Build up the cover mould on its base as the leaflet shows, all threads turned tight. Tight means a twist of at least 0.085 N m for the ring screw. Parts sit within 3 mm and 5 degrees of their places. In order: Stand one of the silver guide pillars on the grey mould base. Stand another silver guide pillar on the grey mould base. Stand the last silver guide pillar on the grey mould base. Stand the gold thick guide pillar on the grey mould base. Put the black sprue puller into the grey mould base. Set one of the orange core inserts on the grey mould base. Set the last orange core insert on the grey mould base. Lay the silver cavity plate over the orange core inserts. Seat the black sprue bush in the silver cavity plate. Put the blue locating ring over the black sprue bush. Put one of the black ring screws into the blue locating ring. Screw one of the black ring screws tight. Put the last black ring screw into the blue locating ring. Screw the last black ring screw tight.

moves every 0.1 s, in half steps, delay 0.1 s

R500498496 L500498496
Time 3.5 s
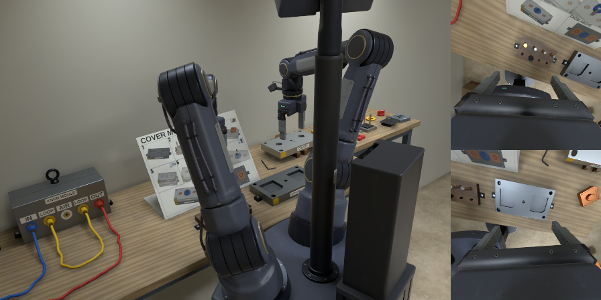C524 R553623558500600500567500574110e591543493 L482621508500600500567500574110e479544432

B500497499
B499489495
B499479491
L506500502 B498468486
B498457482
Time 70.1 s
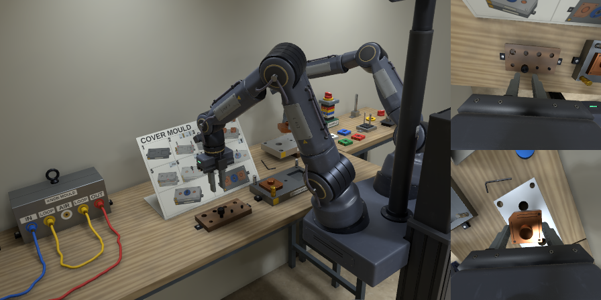C524 R561647635484599496475500597068e633568593 L486650514500600500584500555025e534545472

R502494396500416500500
R503494398500418500500
R503494400500418500500
R505492399500416500500
R503492400500418500500
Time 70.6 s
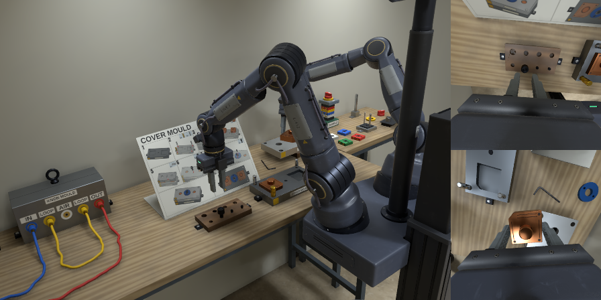C524 R561647609491599486417500555068e637564591 L486650514500600500584500555025e534545472

R502494399500418500500
R503496400497418500500
R505502407498416499500
R503508416500418500500
R503522429500428500500
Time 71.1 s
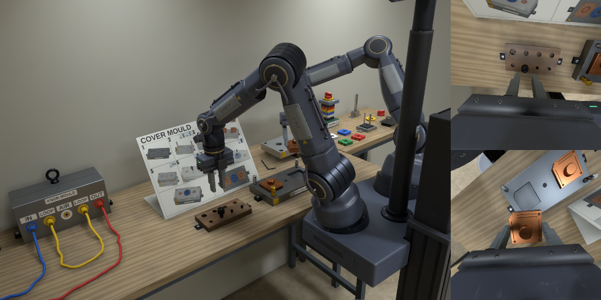C524 R562647584503599483401500484068e634563589 L486650514500600500584500555025e534545472

R504536440499440502500
R504554459497468500500
R502562470499488502500
R501556483
R502542491500500500500
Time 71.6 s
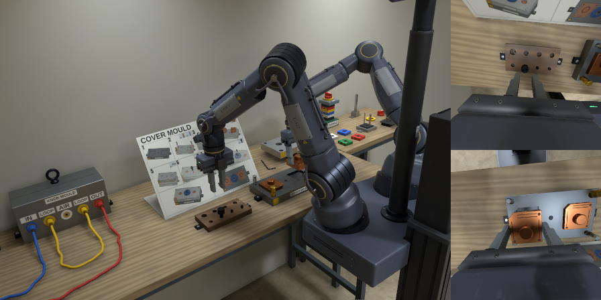C524 R562659571509599486416500445068e627568591 L486650514500600500584500555025e534545472

R503518500
R503502500
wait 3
R503494500
hold
hold
R502496501
R502502501
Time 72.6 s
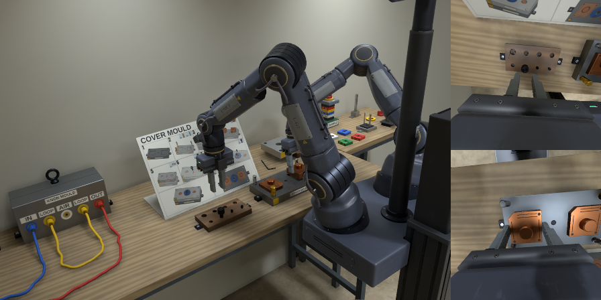C524 R562666570509599486416500445068e624570592 L486650514500600500584500555025e534545472

R502514501
R503524500
R503518500
hold
hold
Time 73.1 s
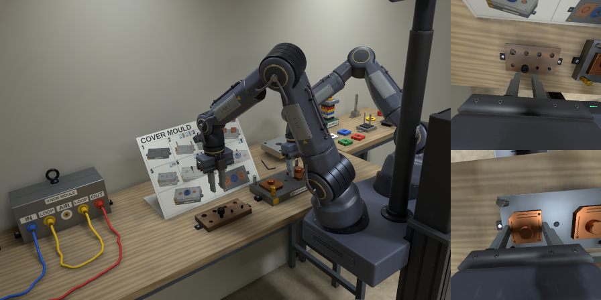C524 R562671570509599486416500445068e622572593 L486650514500600500584500555025e534545472

R501500498500500500515
hold
hold
hold
hold
hold
